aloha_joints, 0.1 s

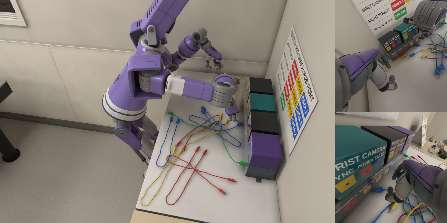R joints 111 27 -116 105 -120 100 -1, 494 -161 62, 33 0 -94, 2 -100 0, 14, tips 17 27 106, 17 68 108, 6 43 75, -10 40 66. L joints 41 25 -1 133 49 -104 10, 421 153 169, -2 -17 -99, -89 45 -6, 14, tips 17 -26 107, 17 -68 108, 6 -43 74, -10 -40 66. Torso joints 466. Base. Camera 93 -1096 1041, 2 72 -69, 100 -6 -3
[0.714, 0.428, -0.009, 2.329, 0.859, -1.822, 0.176, 0.15, 0.017, -0.026, 0.107, 0.017, -0.068, 0.108, 0.006, -0.043, 0.074, -0.010, -0.040, 0.066, 1.930, 0.466, -2.018, 1.839, -2.103, 1.752, -0.022, 0.14, 0.017, 0.027, 0.106, 0.017, 0.068, 0.108, 0.006, 0.043, 0.075, -0.010, 0.040, 0.066, 0.466, 0.000, 0.000, 0.000]

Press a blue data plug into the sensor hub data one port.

[0.714, 0.428, -0.008, 2.330, 0.860, -1.822, 0.176, 0.15, 0.017, -0.026, 0.106, 0.017, -0.068, 0.108, 0.006, -0.044, 0.074, -0.010, -0.040, 0.065, 1.904, 0.450, -2.029, 1.813, -2.128, 1.722, -0.033, 0.14, 0.017, 0.026, 0.106, 0.017, 0.068, 0.107, 0.006, 0.043, 0.074, -0.010, 0.041, 0.066, 0.466, 0.000, 0.000, 0.000]
